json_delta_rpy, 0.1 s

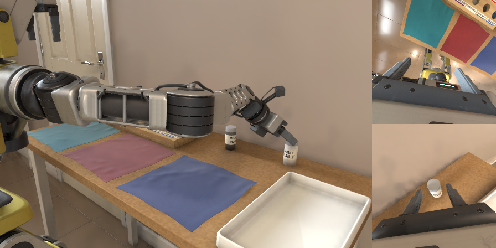R 497 -614 95, 60 -49 -64, -63 -78 1, 60. L 260 103 375, 0 0 -100, 0 -100 0, 110. Base. Camera -367 -769 426, 82 47 -33, 50 -87 0

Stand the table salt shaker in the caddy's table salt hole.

{"right": {"position": {"x": 5.4, "y": -4.3, "z": -6.0}}}
